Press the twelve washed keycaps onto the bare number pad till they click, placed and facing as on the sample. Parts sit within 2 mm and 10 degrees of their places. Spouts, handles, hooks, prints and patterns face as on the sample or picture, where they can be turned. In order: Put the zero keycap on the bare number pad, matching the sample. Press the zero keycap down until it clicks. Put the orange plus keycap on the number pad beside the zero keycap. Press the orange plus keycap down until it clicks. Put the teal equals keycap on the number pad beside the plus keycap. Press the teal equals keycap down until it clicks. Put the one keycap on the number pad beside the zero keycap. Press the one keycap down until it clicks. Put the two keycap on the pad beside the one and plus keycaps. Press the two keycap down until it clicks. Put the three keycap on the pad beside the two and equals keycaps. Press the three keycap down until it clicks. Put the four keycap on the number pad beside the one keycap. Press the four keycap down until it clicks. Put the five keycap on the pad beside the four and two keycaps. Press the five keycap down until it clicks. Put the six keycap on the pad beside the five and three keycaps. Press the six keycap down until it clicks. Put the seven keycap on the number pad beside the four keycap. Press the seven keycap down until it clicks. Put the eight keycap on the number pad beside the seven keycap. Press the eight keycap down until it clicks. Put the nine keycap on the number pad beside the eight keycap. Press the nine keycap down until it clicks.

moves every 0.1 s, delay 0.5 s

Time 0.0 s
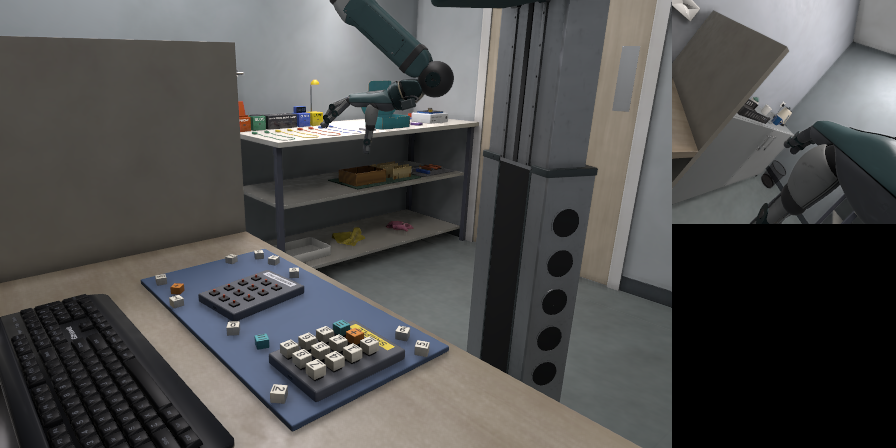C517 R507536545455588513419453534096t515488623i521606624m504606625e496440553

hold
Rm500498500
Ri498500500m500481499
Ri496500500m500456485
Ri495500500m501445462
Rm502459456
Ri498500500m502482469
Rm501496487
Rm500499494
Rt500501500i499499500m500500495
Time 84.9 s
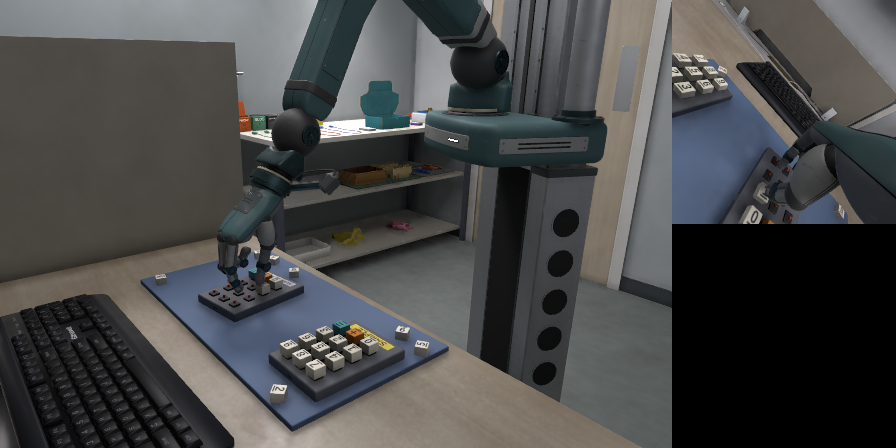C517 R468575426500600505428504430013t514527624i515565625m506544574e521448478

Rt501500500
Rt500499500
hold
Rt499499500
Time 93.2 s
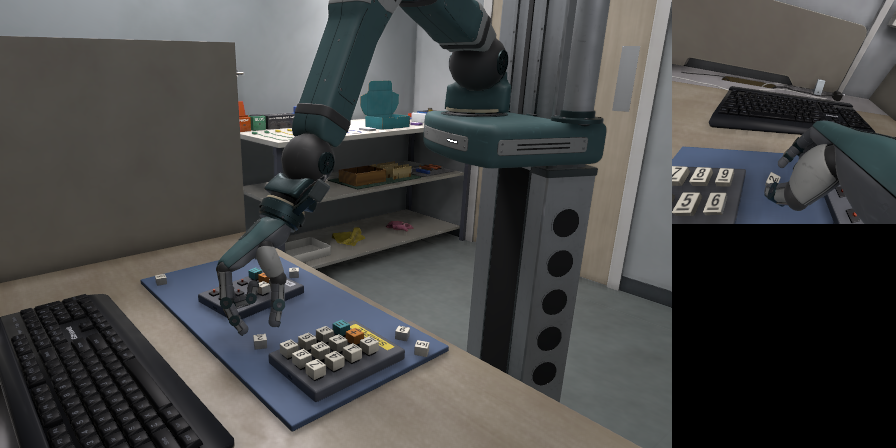C517 R475577399521590462404510473015t515526624i516568626m507544572e524456468

R505500495519460522500
R505501496518461521500
R505502497516466518500
R504502498512472515500
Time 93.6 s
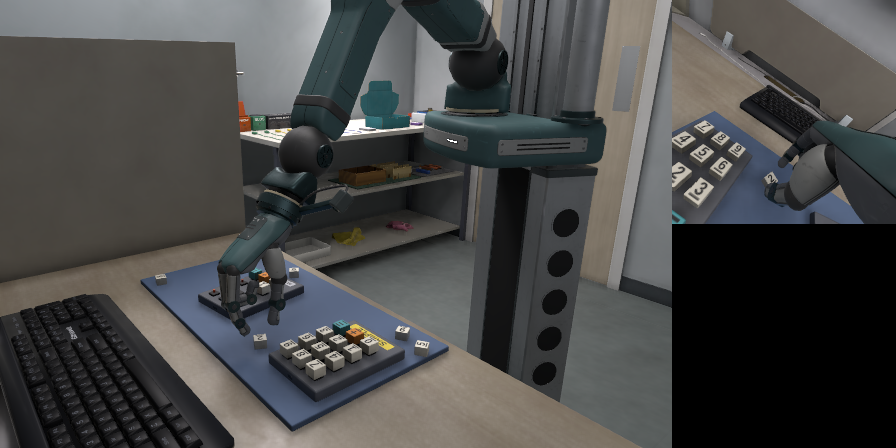C517 R475577398504600494429499429015t515526624i516568626m507544574e526456467

R503502499508481511500
R502504500505489506500
R501507500502495503500
R500509500501498501500
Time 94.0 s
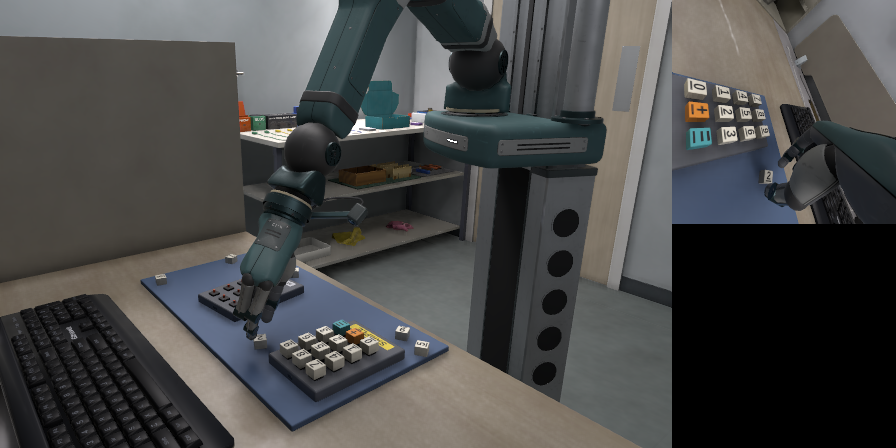C517 R476577397475596513472505404015t515526624i516568626m507544574e528456465

R500508500
R500507500
hold
hold
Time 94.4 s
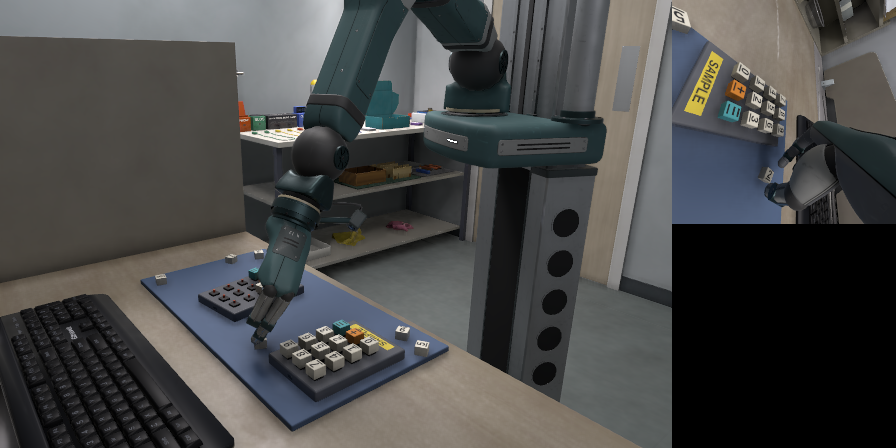C517 R476579397459590514496514401015t515526624i516568626m507544574e529458463

hold
hold
hold
R499500500t500505500i500494500
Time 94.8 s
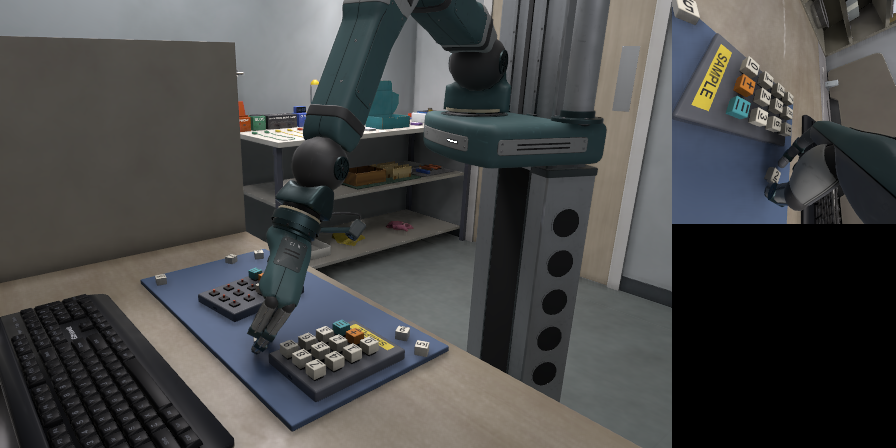C517 R476582397458590514496514401015t515526624i516568626m507544574e529460462

R498500500
Rt500505500i500494500
R499500500500502499500t500505500i500494500
R498500500499507495500t500505500i501494500
R497500500498514489500t500502499i500496499
R496500500497523484500m500500498
R495500500495531481500m500500497
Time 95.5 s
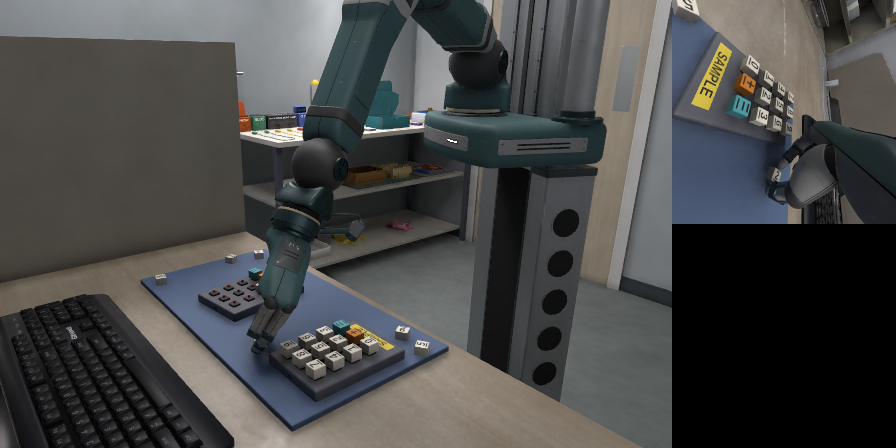C517 R476582397459590515496514401009t515530624i516563626m507544574e528460462

R495499501493535481500
R496500502491534483500m500500498
R497500502492528487500
R497500502494520491500t501504499
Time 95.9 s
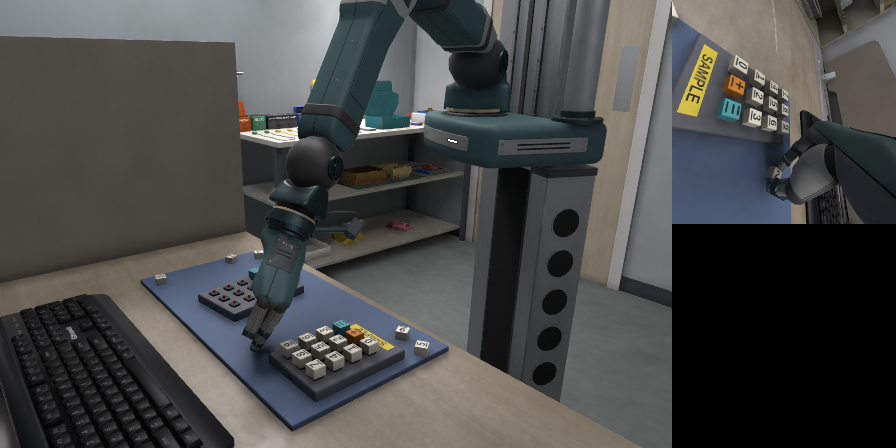C517 R476582397471594518483514402006t515531625i515560626m507544574e527461463

R498500501496511496500
hold
hold
Rt500502500
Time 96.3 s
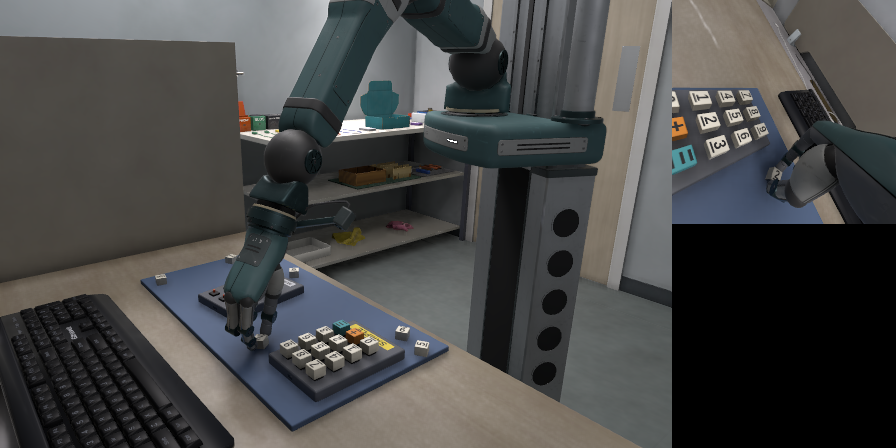C517 R475582397505599513442514419007t515530624i516560626m507544571e525463464

R500500500501499500500t500501500i500499500
Rt500499500i500501500
Rt500497500i500503500
R501499499501495502500t500495500i500505500
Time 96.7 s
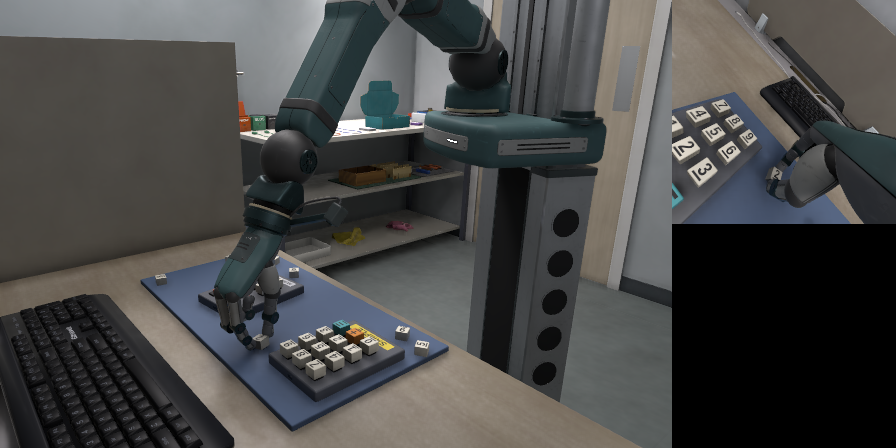C517 R475582397512599507432513427006t516531624i516560626m507544571e525462464

R502499498503490504500t500494500i500508500m500500502
R503499498504487505500t500498500i500506500
R502500499504487505500i500503500
R501499499502492504500m500500501
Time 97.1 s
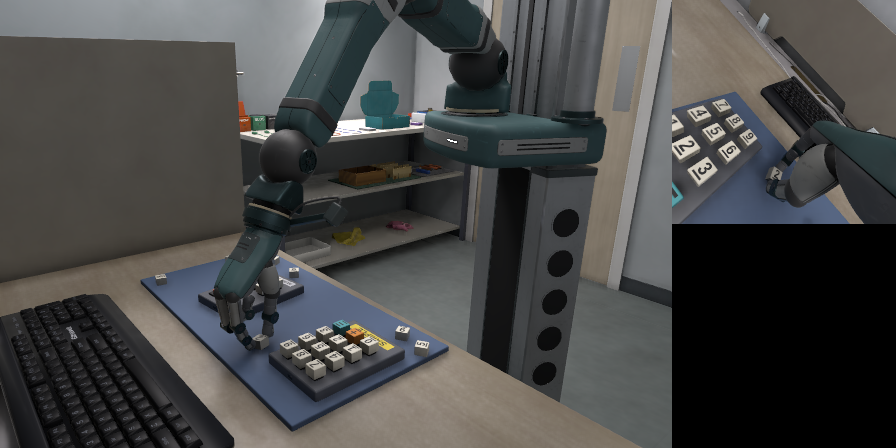C517 R475582397512599508433514427008t515530624i515561626m507544571e525463464

Rt500501500m500499501
hold
hold
hold
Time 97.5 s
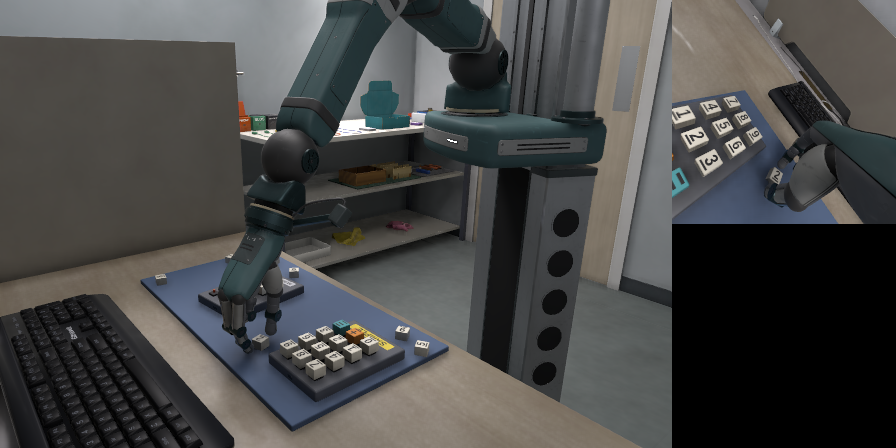C517 R475581397504599514443514419016t515525624i516568626m507544573e525463463

R500501500501499500500t500505500i500494500
hold
Rt500505500i500493500
R500500500500501500500t499504500i500493500
Rt500504500i501493500
R500499500t500502500i500496499
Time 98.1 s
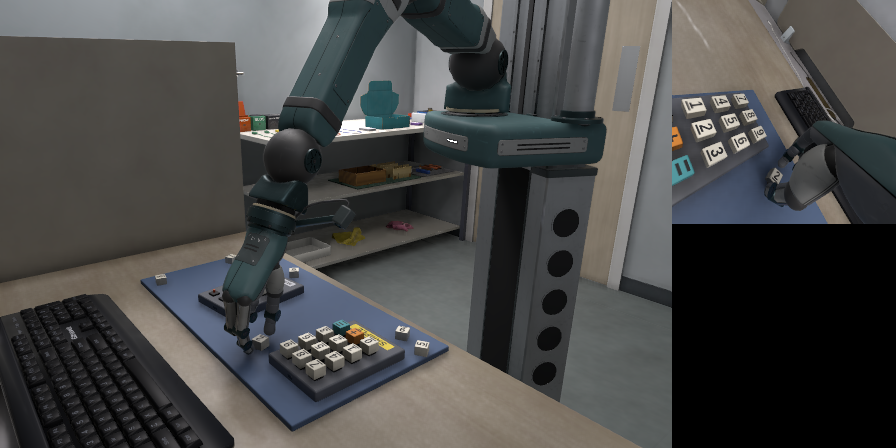C517 R475581396501599515447514416015t515526624i516568626m507543574e526463463

R500497500500500500500t501506498i501494497m500500498
R500495500m500500497
R500491500t501509498i501492498m500500497
R500487501t501508499m500500497
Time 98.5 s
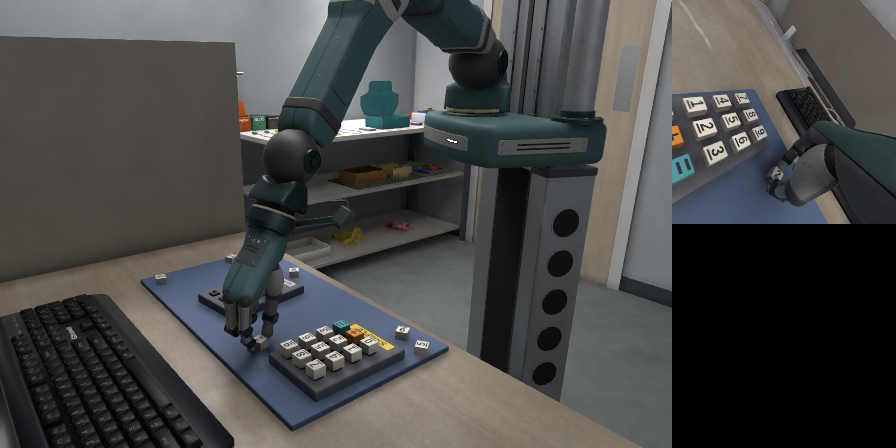C517 R475581396502599516447514416006t515531625i515560626m507543574e525463463

R499482506500501500500
R497479513501502499500m500500497
R494480525502503499500
R491484537502505499500
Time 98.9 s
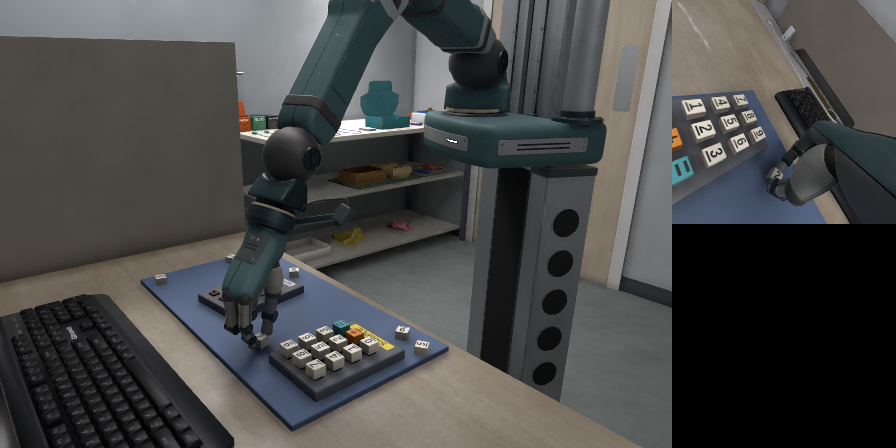C517 R475580396502599516447514416005t515531624i516559625m507543572e526461464

R488491550503507498500m500501498
R485497559504508497500
R486502556504508497500
R488505547503507498500
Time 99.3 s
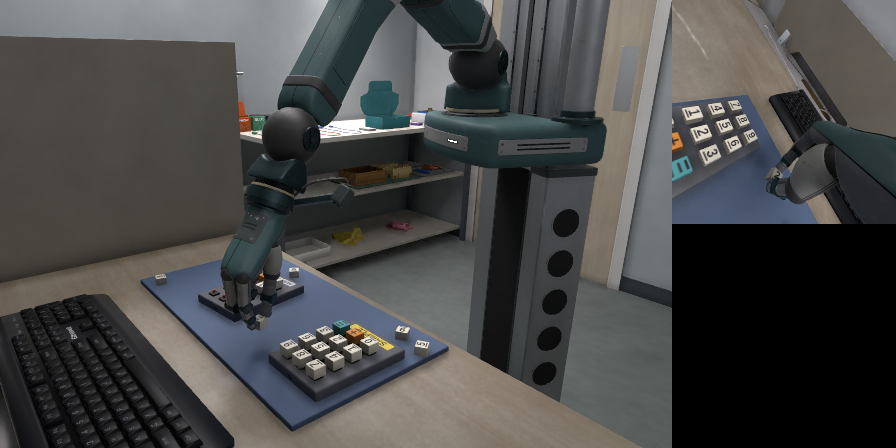C517 R475573399502599516446515417005t515531625i516559626m507543569e527456466

R492510532502505499500
R495514519501503499500
R497510509
hold
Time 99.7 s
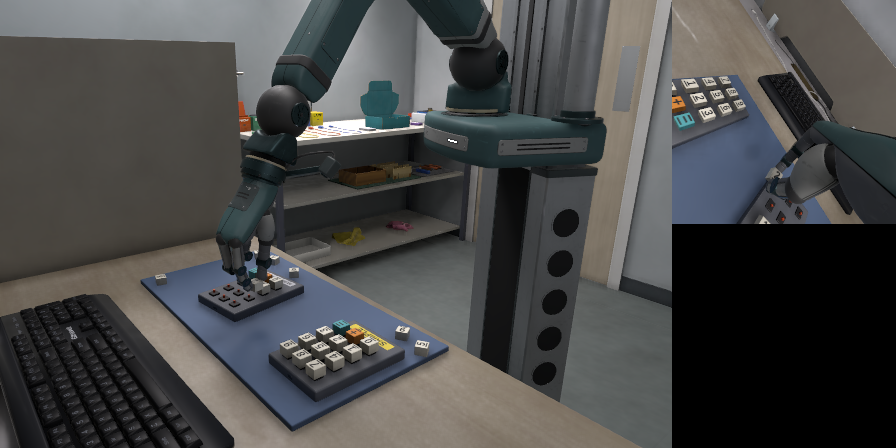C517 R470569421507598520438520424005t515531625i516559626m507544566e524446478

R499500501
hold
hold
hold
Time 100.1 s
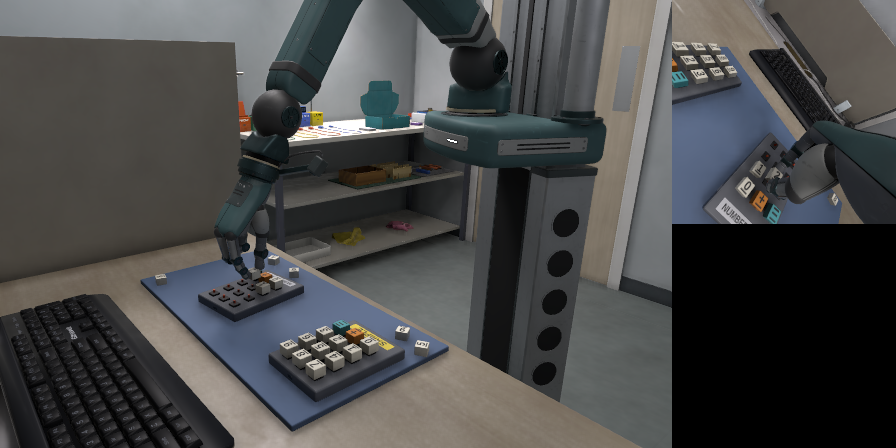C517 R467574433510597521434523429005t515531625i516559626m507545566e521447480

hold
R499502500
R498504500500499500500
R498505500
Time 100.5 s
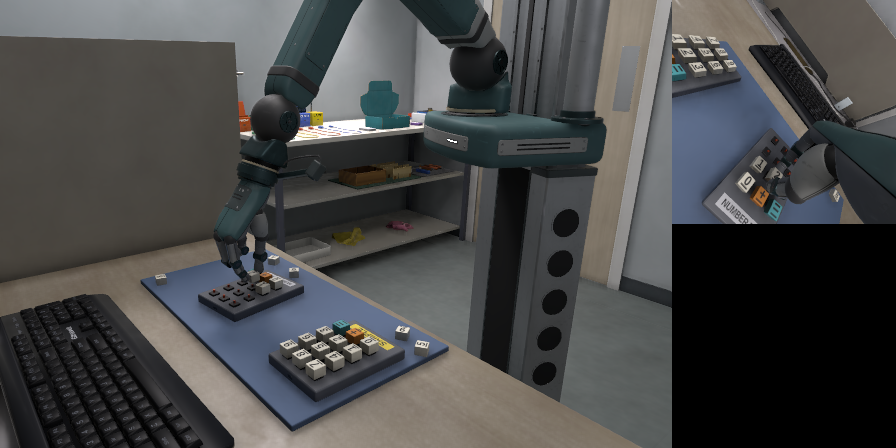C517 R467574434510597521434523429005t515531625i516559626m507545566e520447480

R499506500
R500506501500500500500
R500505501
Rt500507498i501494498
hold
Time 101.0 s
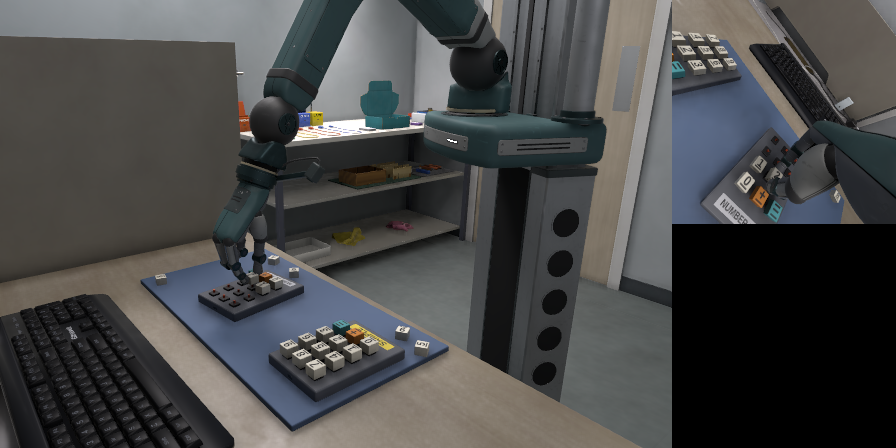C517 R466575433510597522434523428005t515531625i516559626m507545566e520448480

hold
R500500500
hold
R500501500
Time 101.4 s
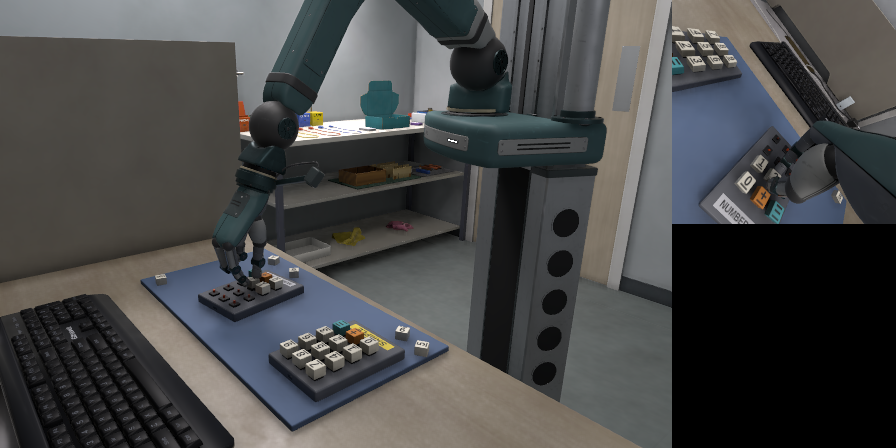C517 R466576433510597522434523428003t515532625i516556625m507544566e519449480

hold
R500500500
hold
hold
hold
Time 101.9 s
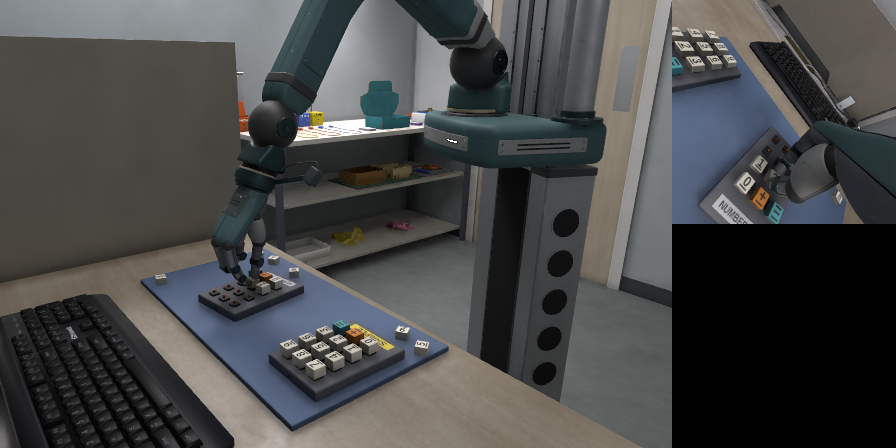C517 R466576433510597522434523428000t515534624i516555625m507544566e519449480

hold
R500501500t501504499i501497499m500500501
R501503501t501500500i500502500m499500502
R502504501t500495500i499508500m499499507
Rt500494500i499510500
Rt500493500i499509500m500500505
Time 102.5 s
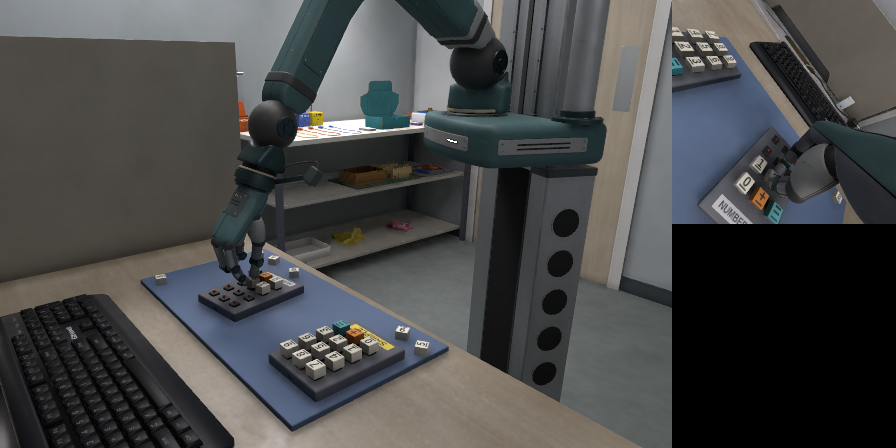C517 R466576433510597522434523428000t515535624i516555625m507544566e519449480

Rt500493501i499504501m500500502
Rt500493501i499501500
Rt501495501
R500501501t501495501
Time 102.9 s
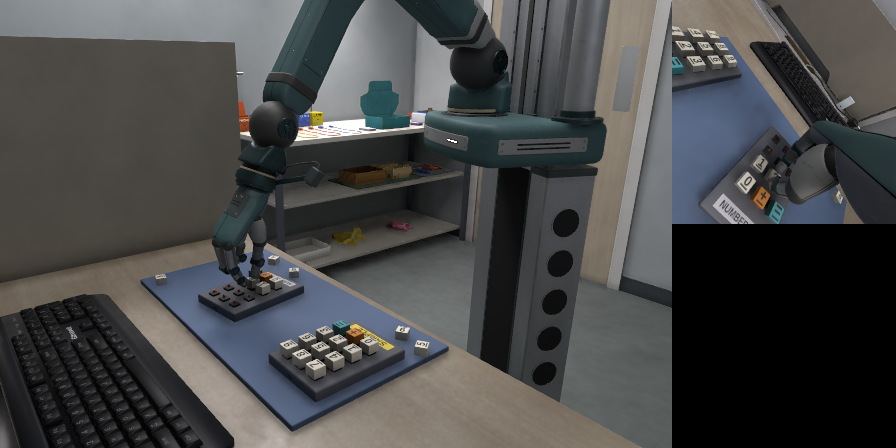C517 R466576433510597522434523428004t515534624i516561625m506543572e519449480

R501498501t501495501i500502500
R501495501i500502501
R501492501t501495501
R500492500t501497501
Rt500502500i500499500
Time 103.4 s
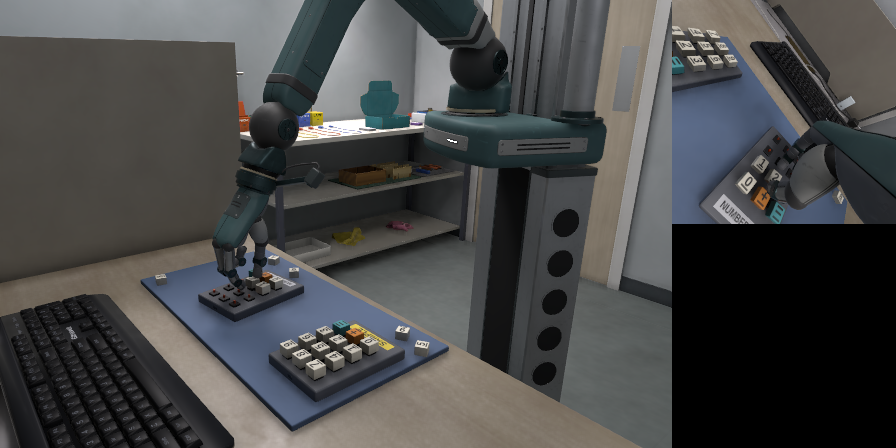C517 R466577433510597522434523428009t515530624i515564625m506544574e519449480

hold
Rt499503500
hold
R499500499498500502500
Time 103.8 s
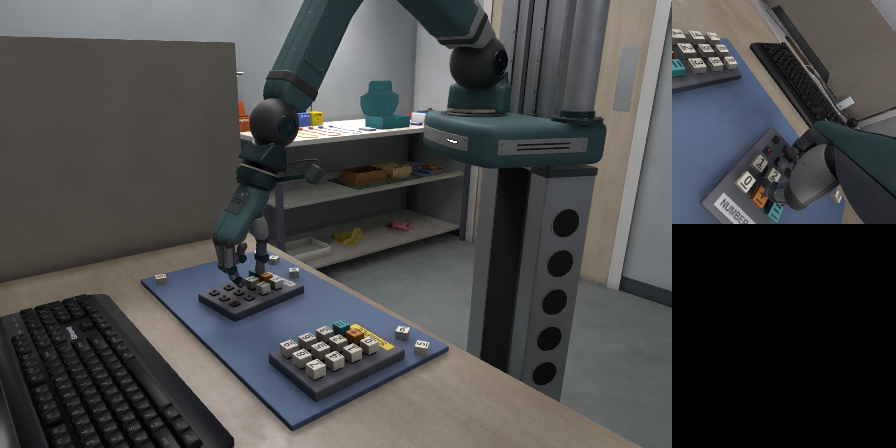C517 R467574434510597522434523428015t516525625i515566626m506544574e520447480

R496499497495500506500
R494499495492500509500
R494500494491500510500
R496503495493500508500
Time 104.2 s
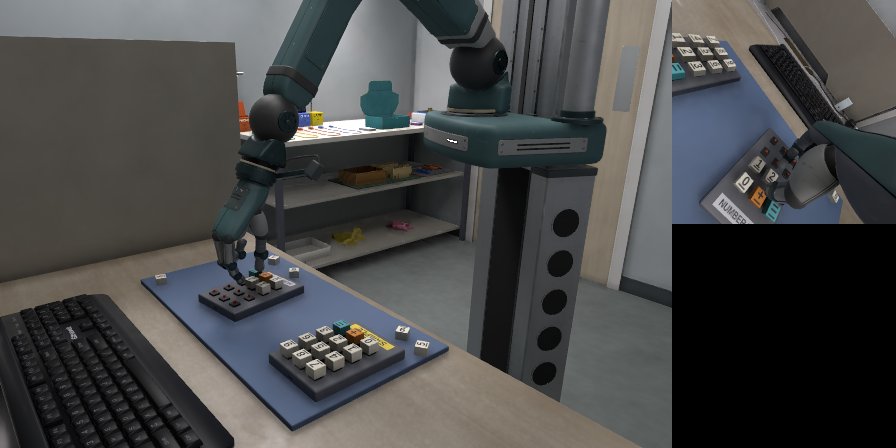C517 R466574434510597522434523428012t515528625i515565626m506544574e520447480

R498507498
R500511500
R500514501
R500517501500500500500
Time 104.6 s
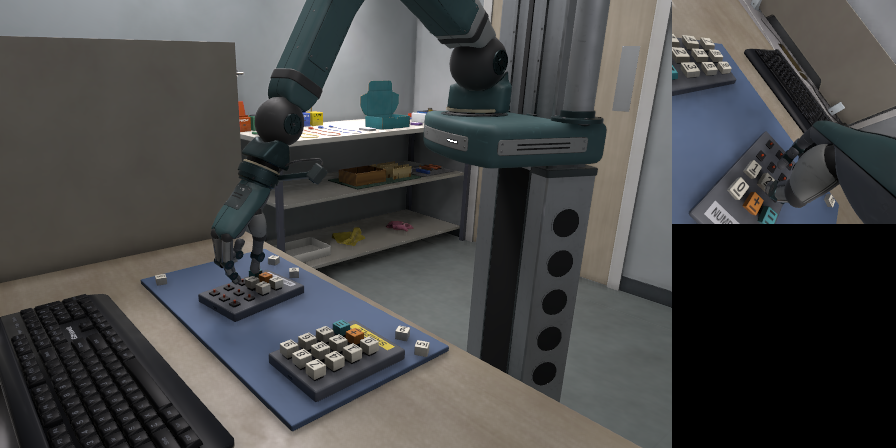C517 R465574432503599515433513427011t515528625i515565626m506544574e521447481

R500518501t501502499
R501515501t501503499
R501510501
R500503501t501503500
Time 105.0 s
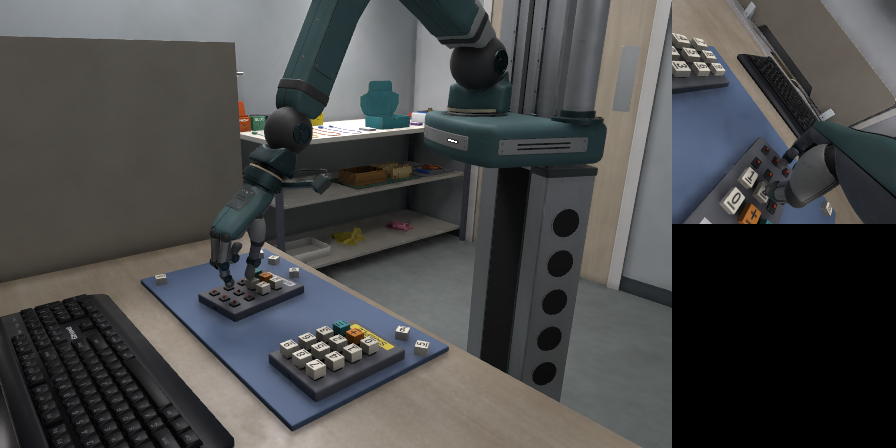C517 R463575430495599509432503427012t515527625i515565626m506544574e520448480

R500496500t501503501
R500493500
R501494500t500501501
Rt500499500
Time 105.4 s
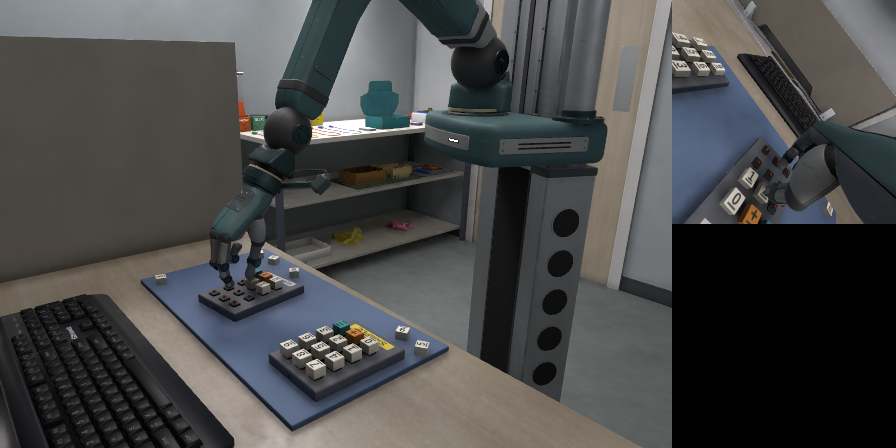C517 R463575430496599510432504427012t515527624i515565626m506544574e520448480

hold
hold
hold
R500498505501498502500t500497500i500503500
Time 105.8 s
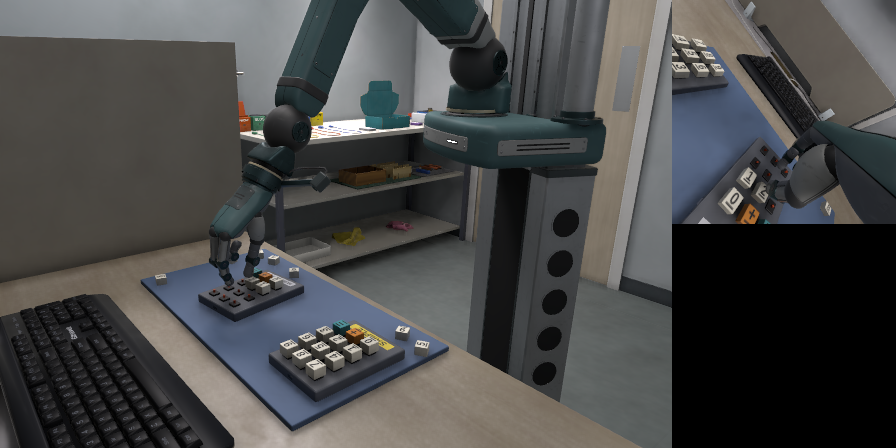C517 R463573431495599509432504427009t515530624i515565626m506544574e521446481

R501495512502495504500
R502495523504492507500
R502497534507488511500
R502499546510485515500
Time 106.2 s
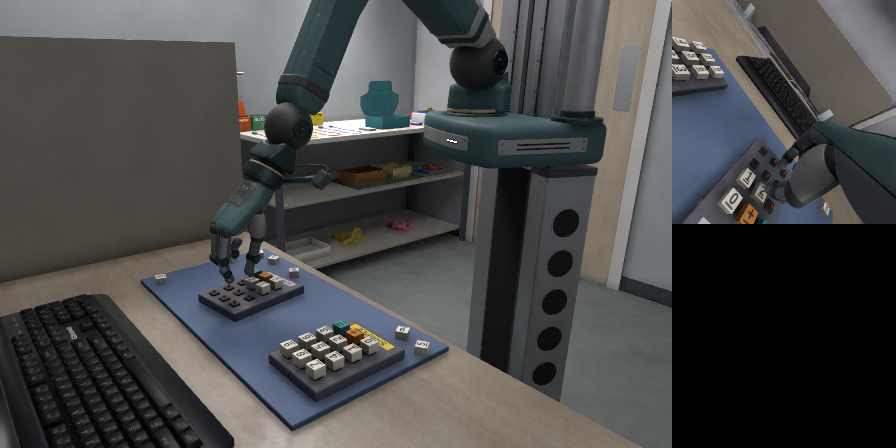C517 R463573430495599509432503427010t515529624i515565626m506544574e521446481

R503501555513483518500
R503502559515483519500
R503503558516484519500
R502504552515487517500
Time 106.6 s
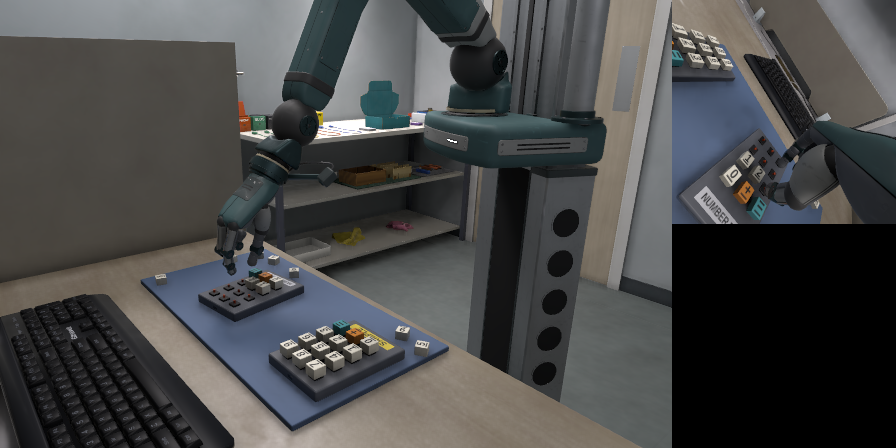C517 R464571439483598514441501420015t515526624i516568626m506544574e522442484

R501507543513490513500
R500514530509494509500
R500520518506497505500
R500515510
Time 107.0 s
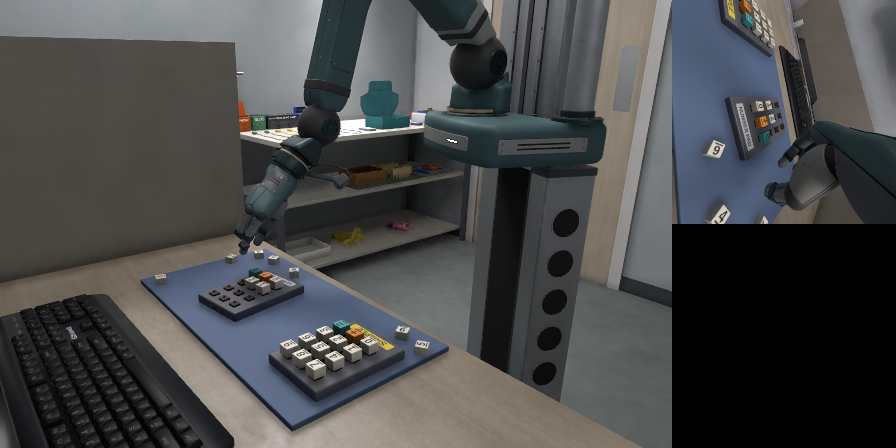C517 R464571463454585524462505408015t515526624i516568626m506544574e520439492

R499506504501499501500
hold
R500500500500500500500
hold
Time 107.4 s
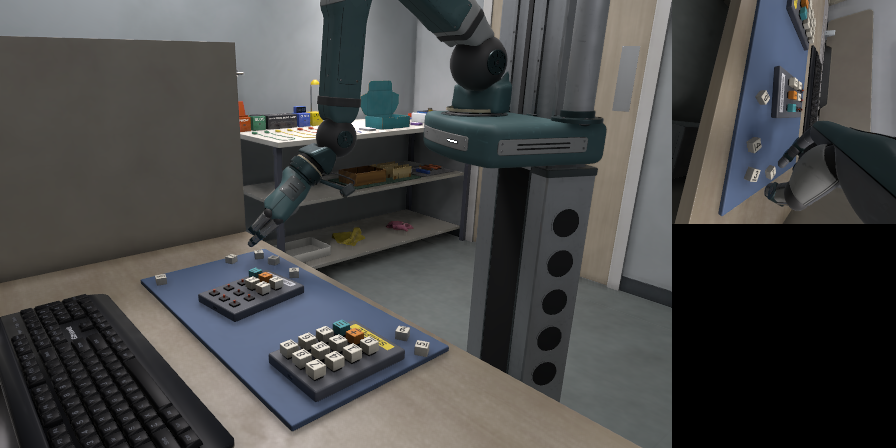C517 R464576476439574530470513405015t515526624i516568626m506544574e514444495

hold
R499499500
R498500500
R498505500
R499510500
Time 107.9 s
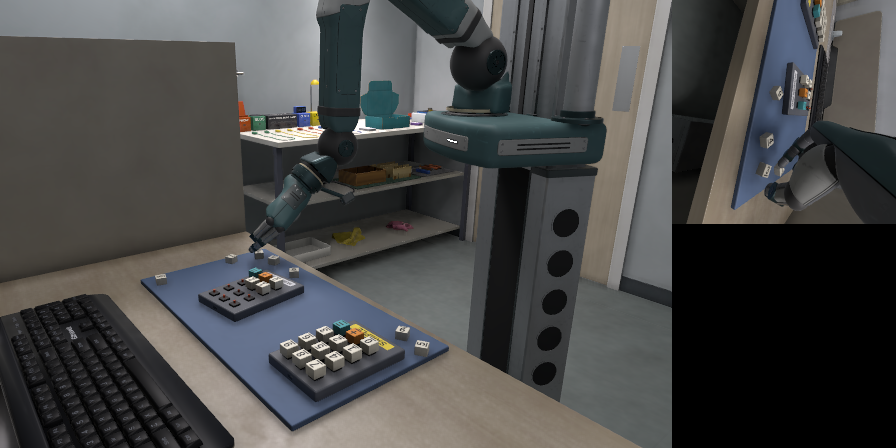C517 R464578477438573530471514405015t515526624i516568626m506544574e513445494

R500511500
R500508500
hold
R500501500
hold
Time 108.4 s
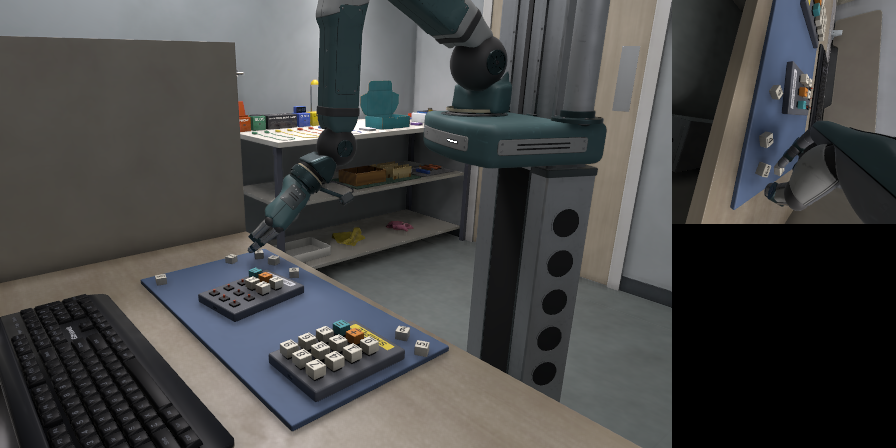C517 R464578477438573530470514406015t515526624i516568626m506544574e512446494

hold
hold
Rt500506500i500494500
R500500500
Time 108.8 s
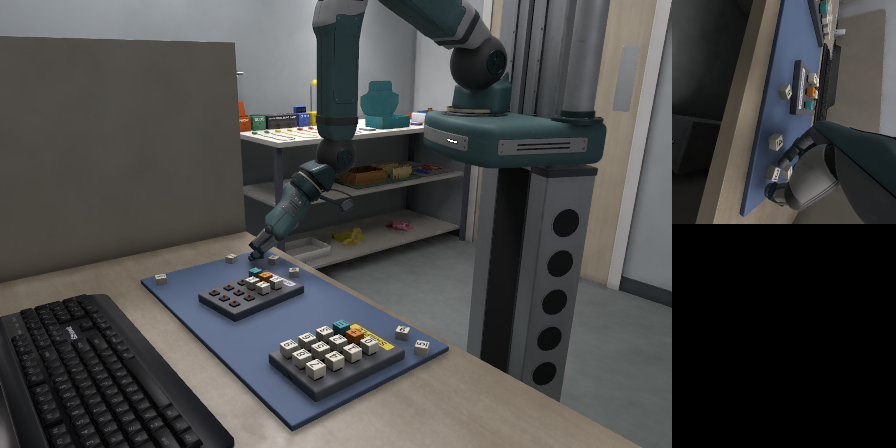C517 R464582477438573530470514406015t515526624i516568626m506544574e510449493

R500501500t500506500i500493500
R500501500499501499500t500505500i501493500
R499499500497506493500t500502499i500496499
R497498500494513485500m500500498
R495498500490521479500
R494498500487528476500t501503499m500500497
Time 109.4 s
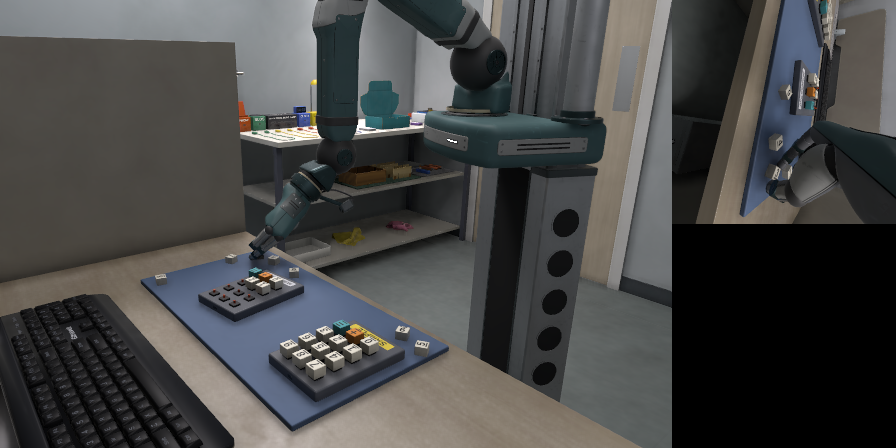C517 R464582477438573530470514406008t515530625i516563626m506544574e510449493

R494498501485533477500
R495498502485534481500t501503499
R495499503484535485500t500501500i500498499m500500499
R496499503484536488500t500501500
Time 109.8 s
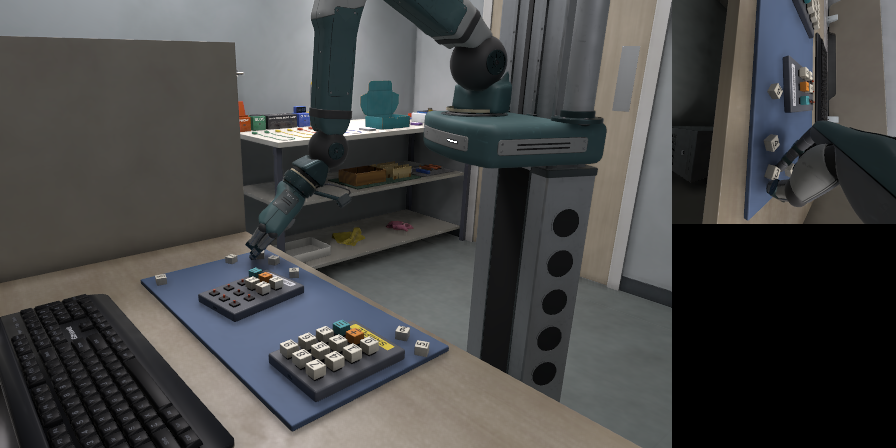C517 R463582477459585532457513411007t515530624i515561626m506544573e512445495

R497500503486529492500t499502501i500497501m500500503
R498500502493515497500
R500500501t500503501i501497501m500500503
R500500500500500500500t500505500i501494499
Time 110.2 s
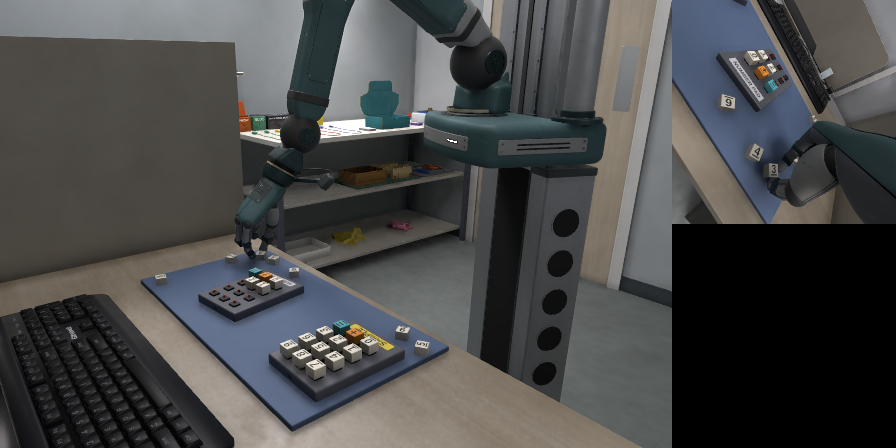C517 R463582477500598522422513439003t516533623i516558625m506544571e512444499

Rt500505500
R500500500t500502500i500499500
Rt500488500i498516500
hold
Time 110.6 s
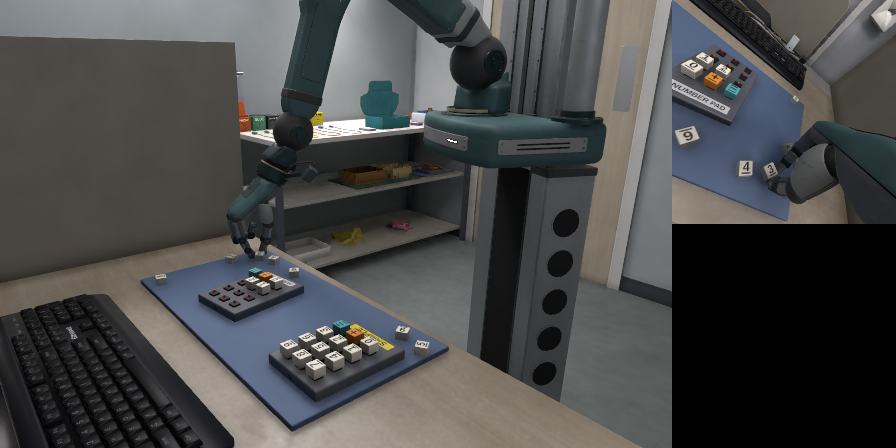C517 R462582478511599508409513460000t515535624i516556626m506544573e511444500

R500499500
hold
R500499500496508498500
R499499499491519496500
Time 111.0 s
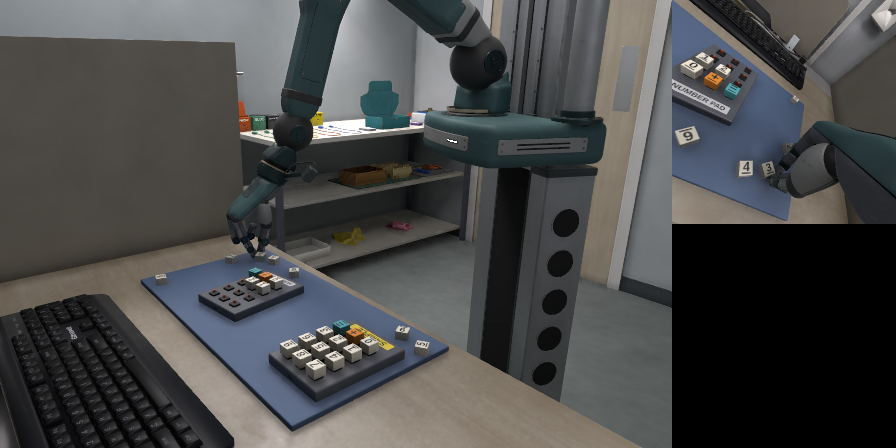C517 R462582478511599508409513460000t515536625i516555626m506544574e511444500

R500500498496508498500
R501500497507486502500
R501500497511476505500
R501500498509480505500
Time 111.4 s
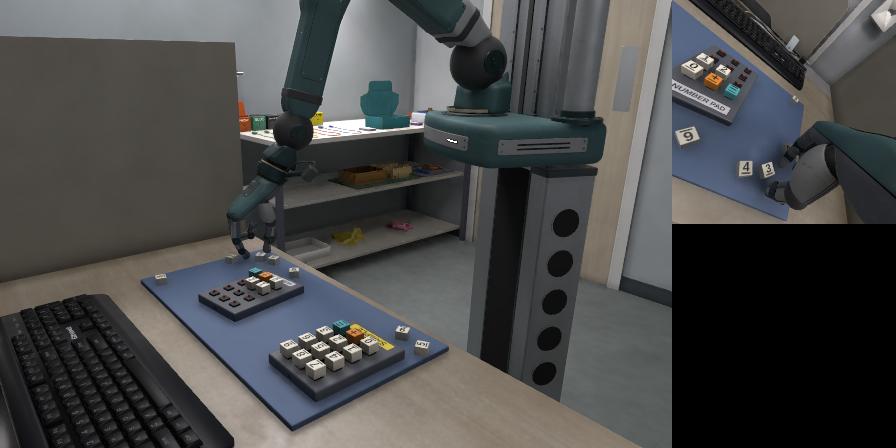C517 R462581477512599506408513463014t515527625i515567625m506544574e512443500

R501500499505488503500
R501500499502495501500
hold
R500500500
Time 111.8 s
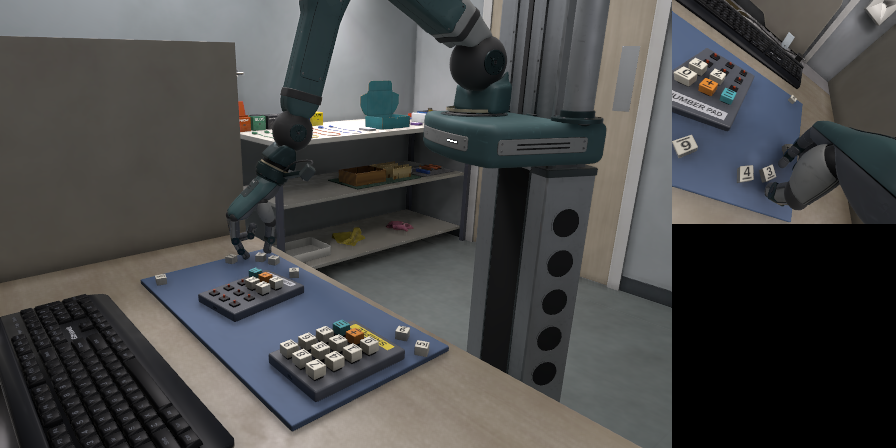C517 R462581476510599510411514456015t515526625i515568625m506544574e512443500

hold
hold
R500497500
R500494500
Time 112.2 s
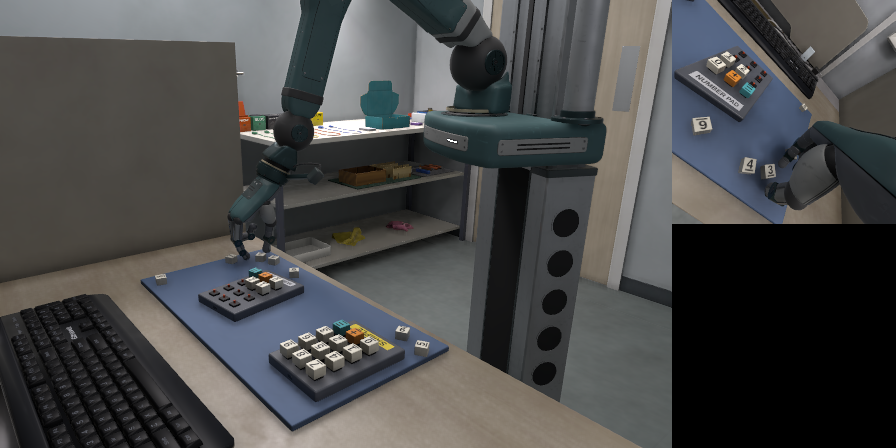C517 R462581476506599516416514447015t515526625i515568625m506544574e512443499

R500490501
R500488501
R501490500501497501500
R502495499502494502500
R502498497504488505500
R504500496507482508500
